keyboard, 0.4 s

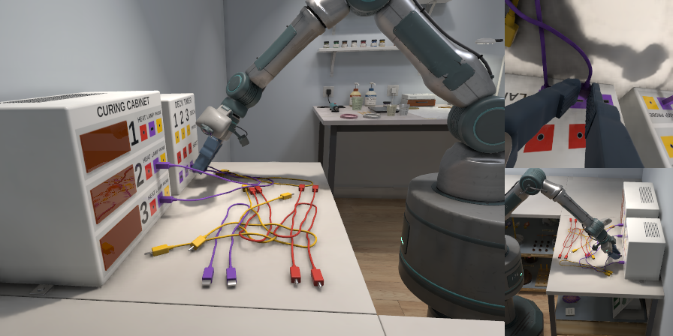R -156 259 847, -53 83 -17, -6 -24 -97, 13. Base. Camera 314, -1 30 96, 100 3 0

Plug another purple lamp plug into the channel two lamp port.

> a1 f1 x13
